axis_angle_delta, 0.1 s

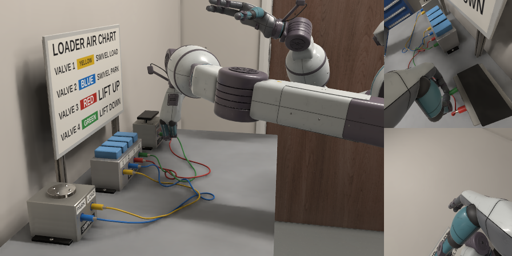R 650 -286 451, 71 70 13, 66 -71 24, 119, tips 21 -14 152, 30 130 154, 6 130 155. L 824 -258 41, 7 -42 -91, 7 -90 42, 0, tips 23 -48 133, 27 -67 135, 9 -55 79. Camera 485 1063 488, 19 -94 -30, -98 -20 0

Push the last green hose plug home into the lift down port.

right position: -0.2 0.0 0.1; rotation: 0.05 -0.98 -0.19 0.1
left position: 1.5 0.4 0.0; rotation: 0.01 -0.48 0.88 0.4; thumb: 0.4 -1.7 -1.0; index: 0.4 1.8 -1.1; middle: 0.0 0.0 0.0
